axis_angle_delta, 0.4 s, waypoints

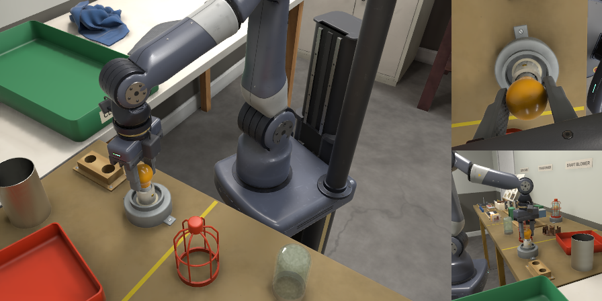R 402 24 103, -1 -1 -100, -87 -50 1, 42. Camera 605 620 705, -43 -62 -66, -83 56 0

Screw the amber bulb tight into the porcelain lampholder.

position: 0.0 0.0 0.0; rotation: -0.03 -0.04 -1.00 6.5; gripper: 3.5
